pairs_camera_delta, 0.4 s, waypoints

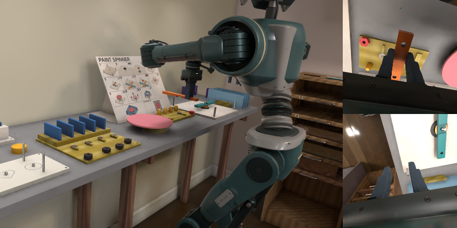R 322 -169 1597, -10 96 25, -82 -22 53, 33. L 81 -81 1403, -11 96 25, -55 15 -82, 22. Base. Camera 389, 10 -96 -25

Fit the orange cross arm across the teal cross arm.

R: position x=+0 y=+0 z=+0 | L: position x=+2 y=+6 z=+6 rotation rx=+0.3 ry=+1.1 rz=+0.3 grip=-10 | base forward=+0 left=+0 turn_left=+0.0
